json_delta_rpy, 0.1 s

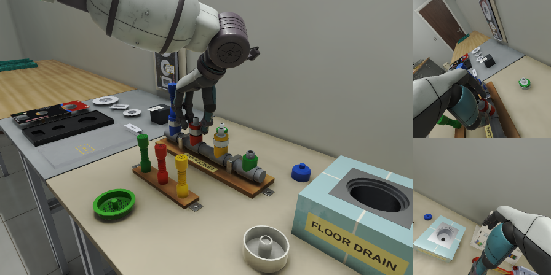R 694 -1 355, 0 0 -100, 100 0 0, 119, tips 21 -14 152, 30 130 154, 6 130 155. L 712 552 99, 0 0 -100, 13 -99 0, 39, tips 22 -28 153, 33 -87 155, 9 -88 155. Base. Camera 311 22 379, 57 69 -43, 77 -64 0

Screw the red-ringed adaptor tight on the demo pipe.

{"left": {"position": {"x": 0.8, "y": 0.4, "z": -0.3}, "rotation": {"roll": -0.2, "pitch": -0.1, "yaw": -0.6}, "grip": 0.13, "thumb": {"thumb_x": 0.1, "thumb_y": -3.5, "thumb_z": 0.0}, "index": {"index_x": -0.5, "index_y": 3.7, "index_z": 0.0}, "middle": {"middle_x": 1.0, "middle_y": 3.3, "middle_z": 0.0}}}
